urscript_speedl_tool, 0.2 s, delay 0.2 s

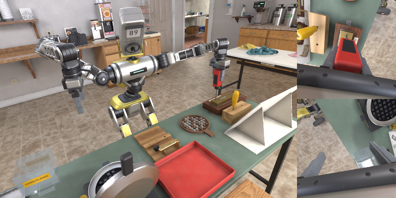R -303 337 632, 0 100 0, 27 0 -96, 110. L 402 433 1026, 2 100 0, -53 1 85, 42. Base. Camera 671, -4 47 88, 100 8 0

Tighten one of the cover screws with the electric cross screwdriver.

speedl(in_tool([0.000, 0.000, 0.000, 0.00, 0.00, 0.00]), a=5) # right
rq_move(0) # right
speedl(in_tool([0.000, 0.001, 0.002, 0.00, 0.00, 0.00]), a=5) # left
rq_move(182) # left
set_base([0.000, 0.000, 0.00])
